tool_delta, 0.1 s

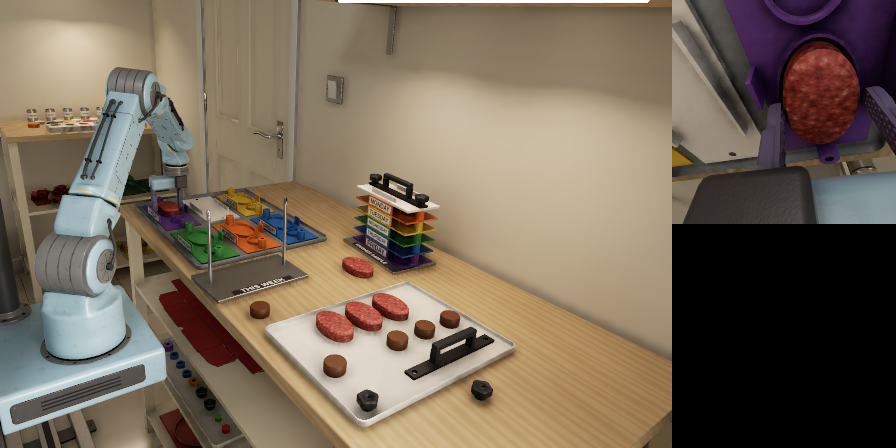R -445 515 1443, 0 100 -1, -81 -1 -58, 63. Base. Camera 546, 2 36 93, 100 -6 0

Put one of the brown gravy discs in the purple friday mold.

R500499491500500500509
